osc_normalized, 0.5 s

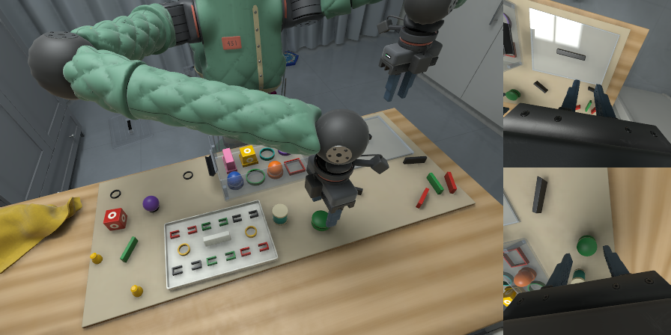R 820 52 75, 0 0 -100, 100 9 0, 58. L 613 301 182, 0 -1 -100, -8 100 -1, 28. Camera 1120 -128 587, -66 7 -74, 19 98 -8

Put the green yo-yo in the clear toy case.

[0.000, -0.006, -0.220, 0.000, 0.000, -0.001, -0.06, 0.003, -0.003, -0.001, 0.000, 0.000, -0.001, 0.49]
